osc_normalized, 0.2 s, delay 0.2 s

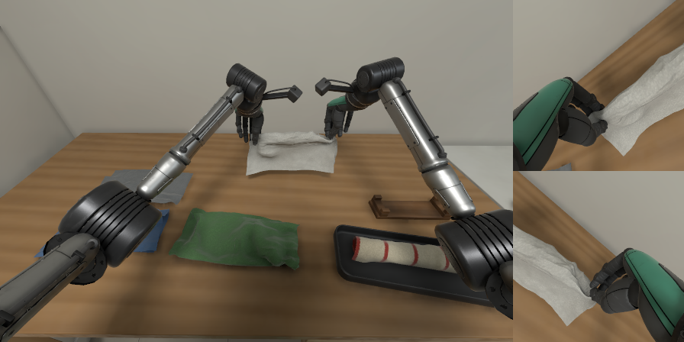R 659 -219 1020, 0 -1 -100, 100 6 0, 0, tips 16 43 123, 21 55 126, 4 53 125, -13 48 122, -27 50 109. L 658 3 1003, -1 1 -100, -100 3 1, 0, tips 14 -38 123, 23 -50 125, 5 -50 125, -13 -47 122, -28 -49 109. Base. Head 0 35. Camera 130 0 1336, 76 0 -65, 0 -100 0

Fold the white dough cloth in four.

[0.000, 0.000, 0.000, 0.000, 0.000, 0.000, 0.99, 0.000, 0.000, 0.000, 0.000, 0.000, 0.000, 0.000, 0.000, 0.000, 0.000, 0.000, 0.000, 0.000, 0.000, 0.000, 0.000, 0.000, 0.000, 0.000, 0.000, 0.000, 1.00, 0.000, 0.000, 0.000, 0.000, 0.000, 0.000, 0.000, 0.000, 0.000, 0.000, 0.000, 0.000, 0.000, 0.000, 0.000, -0.001, 0.250, 0.000, 0.000, 0.000]
